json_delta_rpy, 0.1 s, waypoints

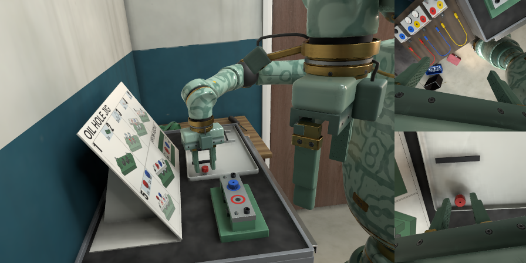R 535 -140 991, 0 -1 -100, -98 -18 0, 37. L 418 272 1204, 1 0 -100, -71 -70 0, 110. Base. Camera 577 545 1388, -4 -92 -39, -99 8 -9

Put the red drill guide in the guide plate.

{"right": {"position": {"x": 0.2, "y": -0.3, "z": 1.1}, "rotation": {"roll": 0.4, "pitch": -0.3, "yaw": 0.0}, "grip": 0.11}, "left": {"position": {"x": 0.0, "y": -0.3, "z": -0.3}}, "base": {"forward": -0.1, "left": 0.0, "turn_left": 0.0}}
